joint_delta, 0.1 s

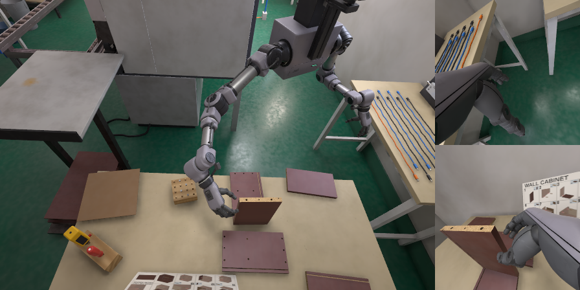R joints 18 64 58 110 -57 0, 518 -639 998, 33 70 -63, 90 -43 -1, 42, tips 15 19 124, 23 75 125, 5 75 125, -13 76 122, -34 77 109. L joints -20 24 125 14 -80 21, 338 354 827, -21 -3 -98, -97 -13 21, 96, tips 15 12 123, 26 -104 125, 5 -106 125, -16 -106 122, -40 -102 103. Torso joints 473. Base. Camera 796 -880 1855, -54 29 -79, 43 90 3

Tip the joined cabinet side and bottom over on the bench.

R578464374534430422501t500500500i500500500m500500500r500500500l500500500 Lt500500500i500498499m500500500r500500500l500500500 B500500500
